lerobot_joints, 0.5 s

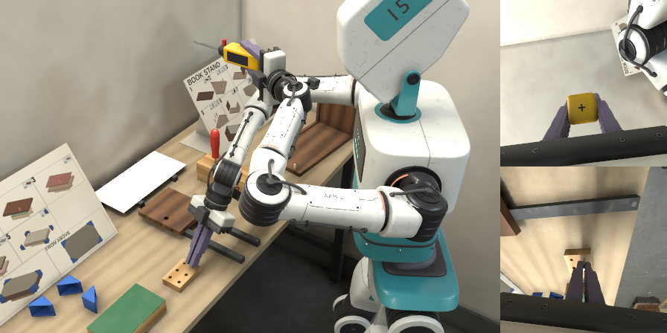R joints 85 15 -109 86 68 -43 -144, 547 49 848, 34 36 -87, -72 69 0, 5. L joints 100 12 -78 115 24 -46 -12, 424 -225 1320, 51 -86 0, -1 0 -100, 42. Torso joints 389. Base. Camera 322 1110 1947, 6 -80 -59, -100 -7 0
{"right_j1.pos": 84.6, "right_j2.pos": 15.3, "right_j3.pos": -108.8, "right_j4.pos": 85.5, "right_j5.pos": 68.1, "right_j6.pos": -43.4, "right_j7.pos": -144.3, "right_grip.pos": 4, "left_j1.pos": 100.1, "left_j2.pos": 12.4, "left_j3.pos": -77.6, "left_j4.pos": 115.1, "left_j5.pos": 24.1, "left_j6.pos": -46.1, "left_j7.pos": -12.2, "left_grip.pos": 33, "t1.pos": 389.0, "forward.pos": 0.0, "left.pos": 0.0, "turn_left.pos": 0.0}

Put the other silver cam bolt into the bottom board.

{"right_j1.pos": 89.9, "right_j2.pos": 19.2, "right_j3.pos": -105.8, "right_j4.pos": 92.1, "right_j5.pos": 72.8, "right_j6.pos": -50.9, "right_j7.pos": -138.5, "right_grip.pos": 0, "left_j1.pos": 100.1, "left_j2.pos": 12.3, "left_j3.pos": -77.6, "left_j4.pos": 115.2, "left_j5.pos": 24.0, "left_j6.pos": -46.1, "left_j7.pos": -12.2, "left_grip.pos": 25, "t1.pos": 389.1, "forward.pos": -0.1, "left.pos": 0.0, "turn_left.pos": 0.0}
